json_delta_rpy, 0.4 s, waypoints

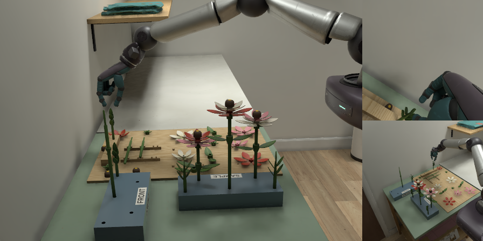R 802 -185 158, 6 9 -99, 100 0 6, 12, tips 15 28 124, 15 66 126, 6 43 74, -10 40 66, -21 39 59. Base. Camera 572 1075 532, 0 -94 -33, -100 1 -4

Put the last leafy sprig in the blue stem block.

{"arm": {"position": {"x": 0.8, "y": 0.9, "z": -53.7}, "rotation": {"roll": 0.0, "pitch": 0.1, "yaw": 1.6}, "thumb": {"thumb_x": 0.0, "thumb_y": 0.1, "thumb_z": 0.0}, "index": {"index_x": -0.4, "index_y": 0.1, "index_z": 0.0}, "middle": {"middle_x": -0.3, "middle_y": -0.4, "middle_z": -0.5}, "ring": {"ring_x": 0.0, "ring_y": -0.1, "ring_z": 0.0}, "little": {"little_x": 0.2, "little_y": -0.1, "little_z": -0.7}}}
